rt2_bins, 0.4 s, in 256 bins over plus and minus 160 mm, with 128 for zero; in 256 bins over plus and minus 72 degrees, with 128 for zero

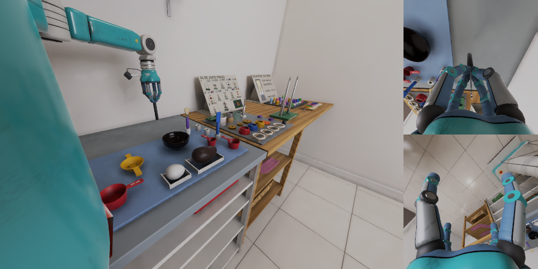R 411 -388 351, -1 0 -100, 1 100 0, 126, tips 0 -73 123, 72 0 123, 0 72 123, -72 0 123. L 374 701 172, 1 0 -100, -74 67 -1, 0, tips 0 6 123, 8 0 122, 0 -8 123, -7 0 123. Base. Head 50 25. Camera 136 71 291, 58 69 -42, 76 -64 0

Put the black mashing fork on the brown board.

0 128 128 128 128 128 128 0 128 128 128 128 128 128 128 128 128 128 128 128 44 166 129 128 128 131 255 128 128 128 128 129 128 127 128 128 128 129 128 128 128 128 128 128
